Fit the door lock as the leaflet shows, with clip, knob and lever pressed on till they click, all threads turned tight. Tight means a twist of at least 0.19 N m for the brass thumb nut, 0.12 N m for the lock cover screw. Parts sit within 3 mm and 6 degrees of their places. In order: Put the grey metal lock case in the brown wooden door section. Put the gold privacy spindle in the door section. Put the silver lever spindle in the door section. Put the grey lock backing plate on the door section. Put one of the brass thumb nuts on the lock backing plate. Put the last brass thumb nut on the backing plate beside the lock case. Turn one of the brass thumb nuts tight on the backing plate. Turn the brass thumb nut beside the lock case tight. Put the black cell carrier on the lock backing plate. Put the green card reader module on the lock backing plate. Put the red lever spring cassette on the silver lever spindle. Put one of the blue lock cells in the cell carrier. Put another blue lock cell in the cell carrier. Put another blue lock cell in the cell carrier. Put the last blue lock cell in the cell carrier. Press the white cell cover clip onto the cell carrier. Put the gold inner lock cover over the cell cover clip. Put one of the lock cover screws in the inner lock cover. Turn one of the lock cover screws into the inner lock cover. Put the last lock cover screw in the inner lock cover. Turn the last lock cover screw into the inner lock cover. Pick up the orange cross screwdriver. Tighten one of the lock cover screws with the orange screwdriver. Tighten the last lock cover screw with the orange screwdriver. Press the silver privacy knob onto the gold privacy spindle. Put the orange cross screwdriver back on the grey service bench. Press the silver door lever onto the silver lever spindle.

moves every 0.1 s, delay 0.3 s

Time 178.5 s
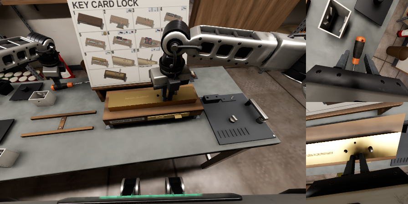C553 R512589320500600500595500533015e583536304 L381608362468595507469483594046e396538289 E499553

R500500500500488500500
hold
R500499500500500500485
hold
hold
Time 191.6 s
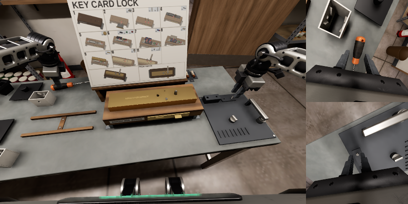C553 R598611344500600500496500400022e616543275 L381608362468595507469483594046e395538289 E499553

hold
hold
hold
R500500500500500500478
hold
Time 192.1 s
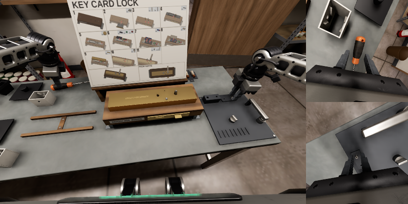C553 R597615344500600500495500400022e616544276 L381607362468595507469483594046e395538289 E499553

R500500500
hold
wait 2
R499492500
R495484500500497500500
R483479498501486500500
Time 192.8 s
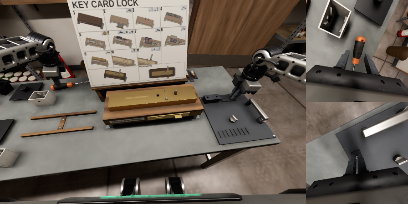C553 R597615344500600500495500400008e616544276 L381607362468595507469483594046e395538288 E499553

R469478495500475500500
R459476494500467500500
R453475493500462500500
R450474492500460500500
R450475492499460500500
